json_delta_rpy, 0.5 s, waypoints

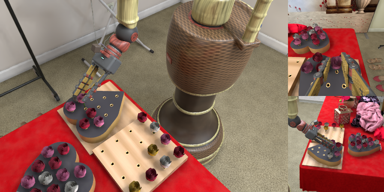R 614 172 129, 73 39 -56, 47 -88 0, 31. Camera 561 750 747, -19 -62 -76, -96 29 0

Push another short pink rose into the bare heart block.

{"arm": {"position": {"x": 0.4, "y": -0.1, "z": -27.6}, "rotation": {"roll": 0.1, "pitch": 0.1, "yaw": 0.1}, "grip": 0.21}}
